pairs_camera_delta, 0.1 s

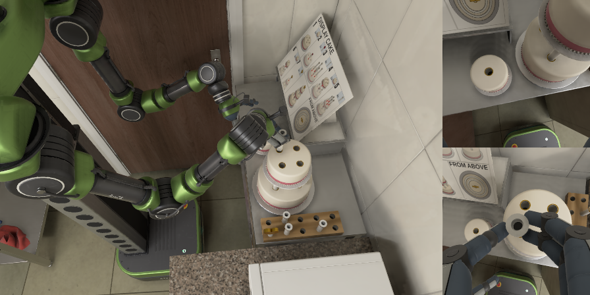R 182 -42 961, 62 21 76, 32 82 -48, 14, tips 0 -16 144, 12 17 146, -12 13 145. L 109 -83 1127, 69 47 55, -19 85 -49, 126, tips 0 93 133, 12 -92 135, -12 -92 134. Base. Camera 1164, -8 -51 -86

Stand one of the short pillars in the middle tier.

R: position x=+0 y=+6 z=+10 rotation rx=+1.0 ry=+0.5 rz=-0.5 grip=-14 thumb thumb_x=+0 thumb_y=+13 thumb_z=-5 index index_x=+0 index_y=-14 index_z=-5 middle middle_x=+0 middle_y=-6 middle_z=-3 | L: position x=+0 y=+0 z=+0 thumb thumb_x=+0 thumb_y=+0 thumb_z=+0 index index_x=+0 index_y=-1 index_z=-1 middle middle_x=+0 middle_y=+0 middle_z=+0 | base forward=+0 left=+0 turn_left=+0.0
